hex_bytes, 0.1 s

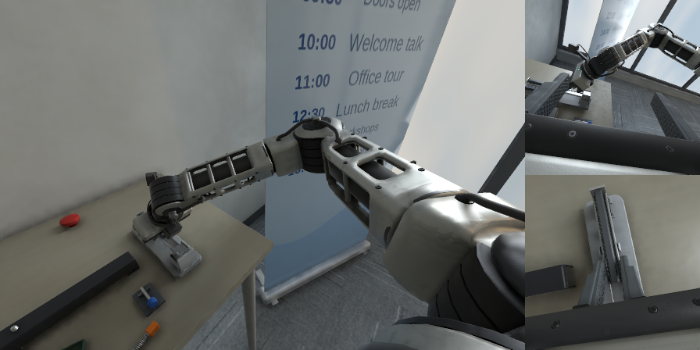R -263 400 377, -45 82 36, 62 0 78, 21. L -332 165 138, 70 19 69, 72 -17 -68, 110. Base. Camera 1207, 0 52 85, 100 0 0

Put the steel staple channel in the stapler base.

800800800800800800B62800800800800800800000800800800
